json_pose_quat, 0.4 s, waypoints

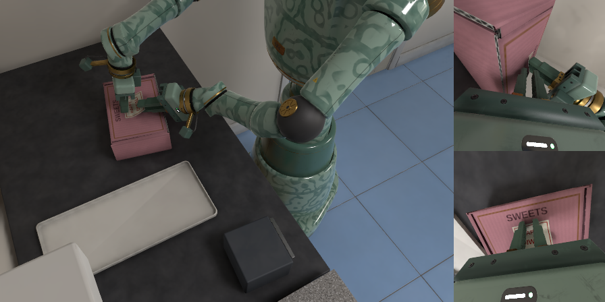R 564 -89 83, 16 -3 -99, -17 -99 0, 15. L 516 -55 91, 76 -57 -31, 34 -5 94, 12. Base. Camera 640 691 880, -26 -53 -81, -90 44 0
{"right": {"position": [0.564, -0.089, 0.083], "rotation": [0.006, 0.993, -0.086, 0.083], "gripper": 0.015}, "left": {"position": [0.516, -0.055, 0.091], "rotation": [0.544, 0.691, 0.422, 0.221], "gripper": 0.012}, "base": [0.000, 0.000, 0.000]}

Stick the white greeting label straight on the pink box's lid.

{"right": {"position": [0.564, -0.090, 0.078], "rotation": [0.008, 0.992, -0.091, 0.082]}, "left": {"position": [0.501, -0.043, 0.100], "rotation": [0.545, 0.691, 0.421, 0.217]}, "base": [0.000, 0.000, 0.001]}
